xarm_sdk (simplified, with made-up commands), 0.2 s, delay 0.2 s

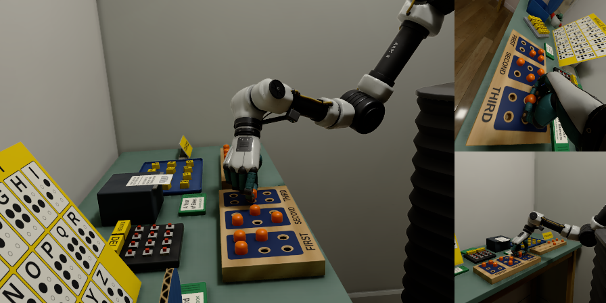R 519 -264 37, 0 0 -100, 71 71 0, 8, tips 18 30 106, 18 62 108, 6 44 65, -10 41 58, -22 41 52. Base. Camera 945 370 365, -49 -83 -27, -85 52 -6
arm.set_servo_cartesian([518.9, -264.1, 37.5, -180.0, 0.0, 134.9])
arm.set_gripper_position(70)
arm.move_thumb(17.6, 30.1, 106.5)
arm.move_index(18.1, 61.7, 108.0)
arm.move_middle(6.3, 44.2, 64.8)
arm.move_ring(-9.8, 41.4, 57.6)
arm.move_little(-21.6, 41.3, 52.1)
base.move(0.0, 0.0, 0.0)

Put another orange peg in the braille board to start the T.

arm.set_servo_cartesian([519.1, -264.4, 27.1, -180.0, 0.0, 134.9])
arm.set_gripper_position(0)
arm.move_thumb(18.0, 31.4, 105.0)
arm.move_index(19.0, 57.4, 106.3)
arm.move_middle(6.3, 44.4, 65.4)
arm.move_ring(-9.9, 40.8, 58.2)
arm.move_little(-21.3, 41.3, 52.1)
base.move(-0.1, 0.0, 0.0)
